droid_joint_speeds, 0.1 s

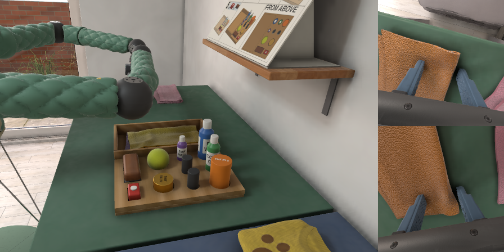R joints 84 0 -86 86 -91 93 -4, 669 299 17, -10 0 -99, 99 1 -10, 52. L joints 91 73 -95 111 92 -90 -52, 666 477 17, -10 0 -99, 99 0 -10, 55. Torso joints 517. Base. Camera 587 -893 460, 24 86 -44, 97 -25 4

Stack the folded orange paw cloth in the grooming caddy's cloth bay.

[-0.01, -0.01, -0.01, -0.02, -0.01, -0.01, -0.01, 0.53, -0.01, 0.00, 0.00, 0.01, -0.01, 0.02, 0.01, 0.50, -0.001, 0.000, 0.000, 0.00]
